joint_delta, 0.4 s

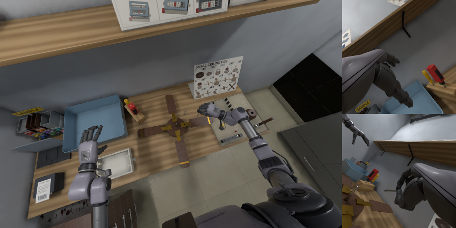R joints -2 37 80 136 -57 -104, 479 -297 207, 53 61 -58, 35 47 81, 0, tips 15 39 108, 21 50 110, 5 44 67, -12 41 60, -27 39 54. L joints -25 17 131 12 -23 4, 448 280 328, 70 -12 -71, -70 12 -71, 96, tips 15 12 123, 26 -105 124, 5 -106 125, -16 -106 122, -40 -102 103. Torso joints 625. Base. Head -18 66. Camera 217 -18 915, 39 -13 -91, -31 -95 0

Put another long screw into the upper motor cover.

R481466561420529401500t501503499i500497498m500500500r500500500l500500499 Lt500500500i500500500m500500500 B500500500 E501500
